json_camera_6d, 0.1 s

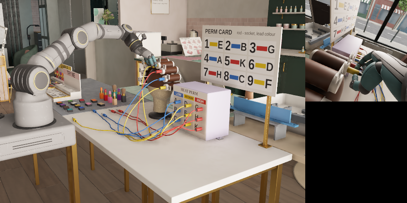R 7 -161 1538, 42 80 43, 47 22 -86, 5, tips 10 27 90, 15 51 93, 6 38 53. Base. Camera 486, 0 -97 -25
{"arm": {"position": [0.007, -0.161, 1.538], "rotation": [0.777, -0.562, 0.284, 0.470, 0.218, -0.856], "gripper": 0.005, "thumb": [0.010, 0.027, 0.090], "index": [0.015, 0.051, 0.093], "middle": [0.006, 0.038, 0.053]}, "base": [0.000, 0.000, 0.000]}

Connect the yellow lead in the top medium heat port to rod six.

{"arm": {"position": [0.008, -0.161, 1.538], "rotation": [0.777, -0.562, 0.284, 0.470, 0.217, -0.855], "gripper": 0.015, "thumb": [0.013, 0.020, 0.091], "index": [0.014, 0.059, 0.092], "middle": [0.006, 0.036, 0.059]}, "base": [0.000, 0.000, 0.000]}
